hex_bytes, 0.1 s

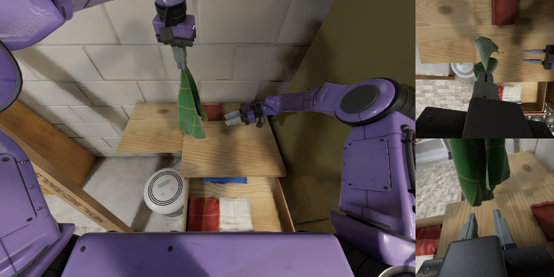R 98 491 463, -90 44 0, 0 0 100, 30. L -83 221 455, 0 98 21, 98 4 -21, 2. Base. Head 0 54. Camera 1530, 0 81 58, 100 0 0

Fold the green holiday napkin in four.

800800800800800800AF3800800800800800800FF8800800800800800
